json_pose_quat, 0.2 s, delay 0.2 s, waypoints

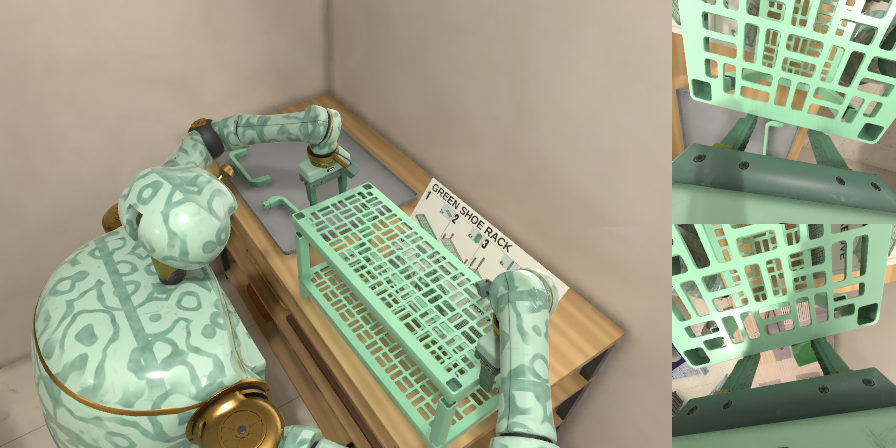R 511 -303 1049, 9 -2 -100, 100 2 9, 70. L 504 249 1049, 9 2 -100, -100 -1 -9, 70. Base. Camera 25 -543 1825, 39 62 -68, 84 -54 -1
{"right": {"position": [0.511, -0.303, 1.049], "rotation": [0.040, 0.701, 0.712, 0.021], "gripper": 0.070}, "left": {"position": [0.504, 0.249, 1.049], "rotation": [0.036, -0.711, 0.701, -0.024], "gripper": 0.070}, "base": [0.000, 0.000, 0.000]}

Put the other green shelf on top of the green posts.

{"right": {"position": [0.511, -0.289, 1.035], "rotation": [0.032, 0.702, 0.711, 0.031]}, "left": {"position": [0.504, 0.241, 1.036], "rotation": [0.032, -0.715, 0.698, -0.037]}}
